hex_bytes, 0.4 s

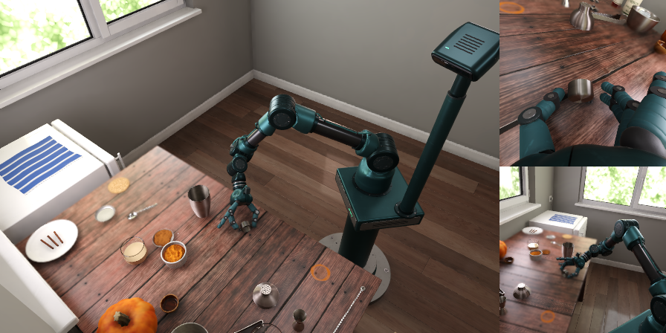R -72 1162 832, 12 46 -88, -93 -26 -26, 60, tips 0 -40 145, 35 102 129, 12 38 146, -12 37 146, -35 99 132. Camera 1988, -3 71 71, 100 4 0

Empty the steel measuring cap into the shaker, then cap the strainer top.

7FD7E37F88498197DBA5A80087480080080080080078C8008007968008007F480B
